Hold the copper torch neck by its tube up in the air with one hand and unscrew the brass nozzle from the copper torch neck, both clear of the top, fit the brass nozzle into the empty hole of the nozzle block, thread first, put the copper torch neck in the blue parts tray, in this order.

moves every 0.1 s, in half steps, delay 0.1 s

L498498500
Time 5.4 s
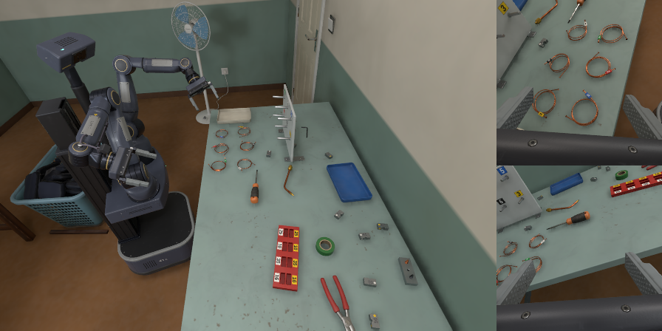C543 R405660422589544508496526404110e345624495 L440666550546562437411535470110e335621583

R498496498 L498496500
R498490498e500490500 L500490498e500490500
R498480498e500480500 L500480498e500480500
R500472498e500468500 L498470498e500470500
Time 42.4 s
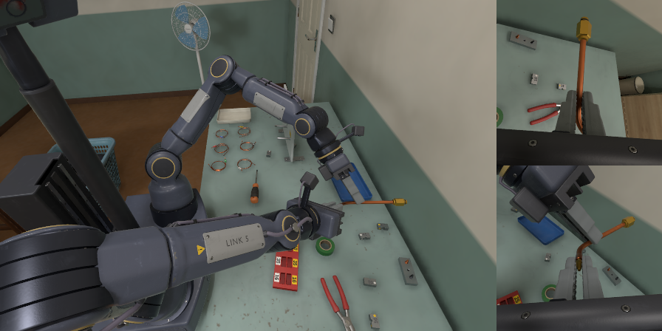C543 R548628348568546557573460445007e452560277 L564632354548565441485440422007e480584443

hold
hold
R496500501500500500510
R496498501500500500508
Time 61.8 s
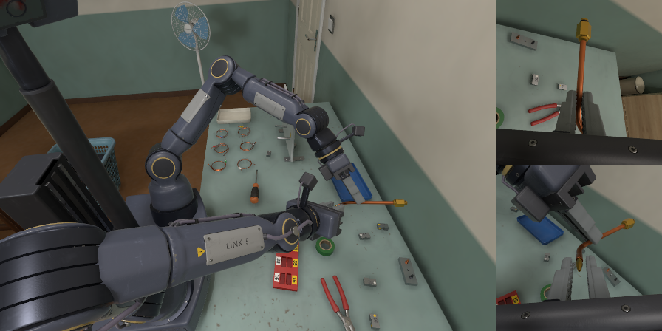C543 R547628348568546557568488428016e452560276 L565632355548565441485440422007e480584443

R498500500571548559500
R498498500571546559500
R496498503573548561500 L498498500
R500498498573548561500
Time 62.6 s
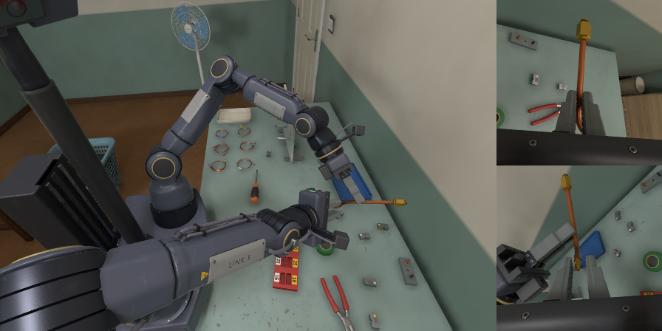C543 R548628348568545557478588457016e454563271 L565632355548565441485440422007e480584443

R498498500573548561500
R498498500571548561500
R496498503571548559500
R496498501571548559500
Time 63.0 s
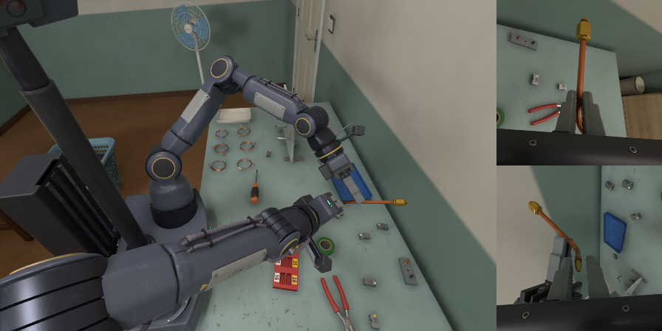C543 R548628348568545557435574518016e455564270 L565632355548565441485440422007e480584443

R496498501571546559500
R498498498571546559500
R498498500571548559500
R498498500571548559500
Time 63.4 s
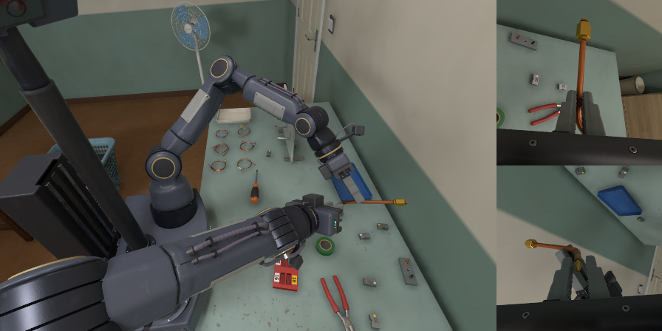C543 R548628348568545557430520568016e455564270 L565632355548565441485440422007e480584443

R496498501571546559500
R498500500565542558500
R496502501534522547500
R494500503504500536500
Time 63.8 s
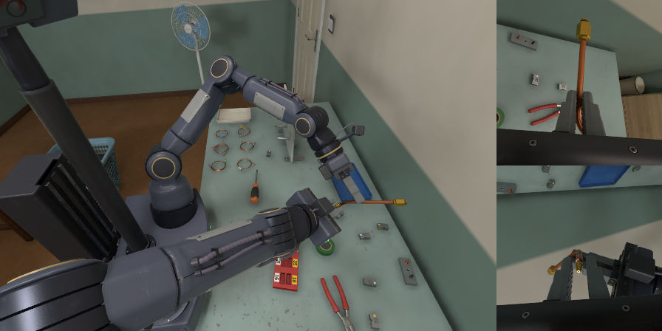C543 R548628348567547557459458581016e455563271 L565632355548565441485440422007e480584443

R494496501489486528500
R494498499487484529500
R493502495485484529500
R493502497485484529500
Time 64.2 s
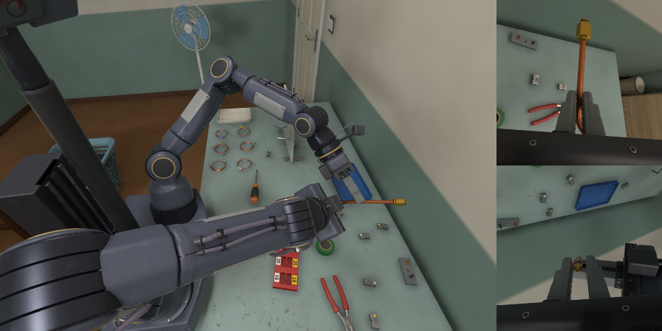C543 R547629348550564559462455581016e456561276 L565632355548565441485440422007e480584443

R493500497485484529500
R493500497486484527500
R496500499493490517500
hold
